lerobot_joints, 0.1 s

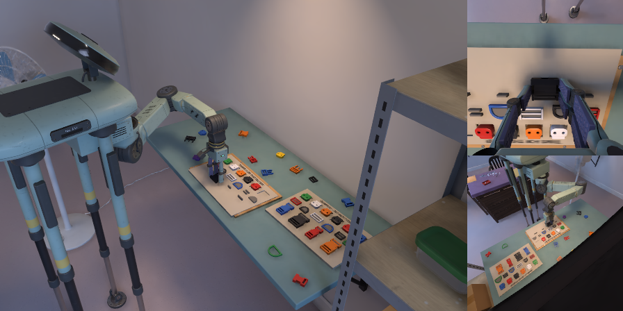R joints -31 96 79 130 78 94 89, 517 -206 30, -1 0 -100, 17 98 0, 49. Torso joints 556. Base. Camera -369 -1257 1042, 57 61 -55, 73 -68 0
{"j1.pos": -30.7, "j2.pos": 96.4, "j3.pos": 78.9, "j4.pos": 130.3, "j5.pos": 77.5, "j6.pos": 94.2, "j7.pos": 89.3, "grip.pos": 41, "t1.pos": 556.3, "forward.pos": 0.0, "left.pos": 0.0, "turn_left.pos": 0.0}

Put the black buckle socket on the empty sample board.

{"j1.pos": -30.7, "j2.pos": 96.4, "j3.pos": 78.9, "j4.pos": 130.3, "j5.pos": 77.5, "j6.pos": 94.2, "j7.pos": 89.3, "grip.pos": 52, "t1.pos": 556.3, "forward.pos": -0.1, "left.pos": -0.1, "turn_left.pos": 0.0}
